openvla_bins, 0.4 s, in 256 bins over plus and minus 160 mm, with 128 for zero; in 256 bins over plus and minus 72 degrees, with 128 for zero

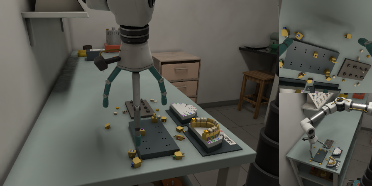R -10 56 527, 0 83 56, -6 -56 83, 175, tips 0 -96 199, 83 48 200, -83 48 200. Base. Camera 311, -1 -93 -36

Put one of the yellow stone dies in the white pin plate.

128 128 128 128 128 128 255 128 128 128 128 128 128 128 128 128 128 128 128
